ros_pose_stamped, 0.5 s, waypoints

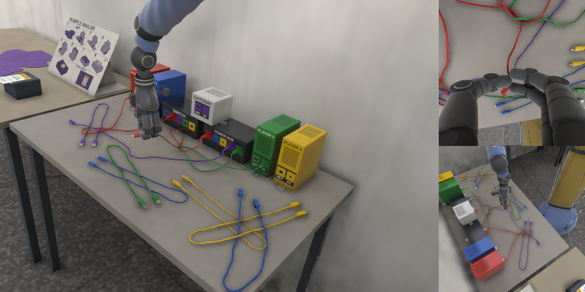R 543 -596 88, 3 -4 -100, -87 -49 -1, 0, tips 0 -12 158, 15 5 159, -15 7 160. Base. Camera -518 -732 673, 86 -9 -50, -4 -99 11
pose: {position: {x: 0.5429, y: -0.5962, z: 0.0885}, orientation: {x: 0.862, y: -0.506, z: 0.022, w: 0.008}}
gripper: {position: 0.0000}
thumb: {thumb_x: 0.0000, thumb_y: -0.0116, thumb_z: 0.1582}
index: {index_x: 0.0152, index_y: 0.0048, index_z: 0.1595}
middle: {middle_x: -0.0152, middle_y: 0.0066, middle_z: 0.1603}
base: {forward: 0.0000, left: 0.0000, turn_left: 0.000}

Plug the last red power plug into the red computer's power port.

pose: {position: {x: 0.6286, y: -0.5435, z: 0.0894}, orientation: {x: 0.628, y: -0.777, z: 0.046, w: -0.003}}
thumb: {thumb_x: 0.0000, thumb_y: -0.0087, thumb_z: 0.1565}
index: {index_x: 0.0152, index_y: 0.0032, index_z: 0.1584}
middle: {middle_x: -0.0152, middle_y: 0.0034, middle_z: 0.1585}
base: {forward: 0.0001, left: -0.0001, turn_left: 0.000}
